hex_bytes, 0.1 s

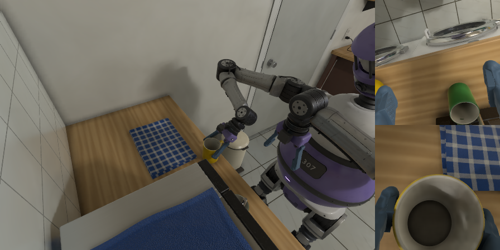R 117 671 579, -64 74 -20, -29 0 96, 86. L 324 514 418, 0 100 0, 50 0 -87, 100. Camera 744, 1 68 73, 100 -2 0

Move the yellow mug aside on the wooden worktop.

81F7FB7E98008008003BD800800800800800800000
